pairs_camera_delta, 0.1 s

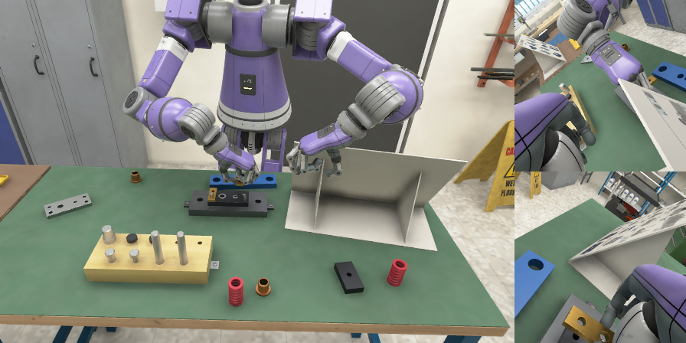R -48 37 951, -4 83 56, 100 3 2, 8, tips 18 31 107, 18 62 108, 6 45 62, -10 44 55. L 127 9 787, -3 84 55, 100 8 -6, 35, tips 15 -13 110, 15 -81 111, 7 -44 75, -10 -41 66. Base. Camera 632, 3 -84 -55

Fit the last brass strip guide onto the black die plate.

R: position x=+13 y=+15 z=-3 rotation rx=-0.7 ry=+0.4 rz=+0.0 grip=-8 thumb thumb_x=+0 thumb_y=+12 thumb_z=-5 index index_x=+2 index_y=-13 index_z=-7 middle middle_x=+0 middle_y=-1 middle_z=+0 ring ring_x=+0 ring_y=+0 ring_z=+0 | L: position x=+0 y=+0 z=+0 rotation rx=+0.0 ry=-0.1 rz=-0.1 grip=+1 thumb thumb_x=-1 thumb_y=+0 thumb_z=+1 index index_x=+0 index_y=+0 index_z=+0 middle middle_x=+0 middle_y=+0 middle_z=+0 ring ring_x=+0 ring_y=+0 ring_z=+0 | base forward=+0 left=+0 turn_left=+0.0
